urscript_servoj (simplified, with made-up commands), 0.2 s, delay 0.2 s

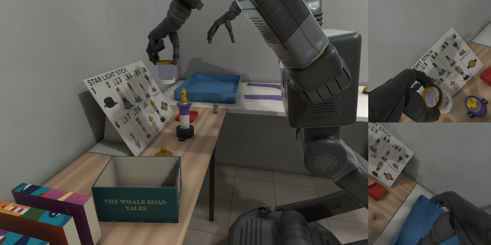R joints 133 85 -75 115 95 -101 30, 375 -403 334, 0 0 -100, 100 0 0, 96, tips 15 -12 123, 21 106 124, 4 106 125, -13 107 122, -28 104 102. L joints 151 30 -115 107 100 -64 64, 491 72 305, 0 0 -100, -99 17 0, 54, tips 14 -12 124, 24 -81 125, 6 -81 125, -10 -43 56, -22 -41 51. Torso joints 182. Base. Camera 198 812 415, 28 -88 -39, -96 -29 -3
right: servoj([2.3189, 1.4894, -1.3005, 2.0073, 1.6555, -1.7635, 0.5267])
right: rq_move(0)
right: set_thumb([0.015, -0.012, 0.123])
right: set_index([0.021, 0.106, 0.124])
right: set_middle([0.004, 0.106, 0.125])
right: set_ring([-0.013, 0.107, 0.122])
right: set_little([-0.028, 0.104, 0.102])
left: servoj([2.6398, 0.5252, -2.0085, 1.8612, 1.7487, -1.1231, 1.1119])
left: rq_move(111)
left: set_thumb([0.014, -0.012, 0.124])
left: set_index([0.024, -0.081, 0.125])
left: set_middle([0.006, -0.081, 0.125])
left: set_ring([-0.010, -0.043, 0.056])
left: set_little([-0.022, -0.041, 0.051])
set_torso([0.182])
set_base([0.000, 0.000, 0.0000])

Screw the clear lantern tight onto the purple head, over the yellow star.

right: servoj([2.3208, 1.4857, -1.2990, 2.0082, 1.6562, -1.7661, 0.5308])
left: servoj([2.6455, 0.3602, -1.9215, 1.8947, 1.7395, -1.2199, 1.4282])
left: rq_move(150)
left: set_thumb([0.015, -0.030, 0.121])
left: set_index([0.023, -0.071, 0.124])
left: set_middle([0.006, -0.073, 0.123])
left: set_ring([-0.011, -0.042, 0.057])
left: set_little([-0.021, -0.041, 0.051])
set_base([0.000, 0.000, -0.0002])
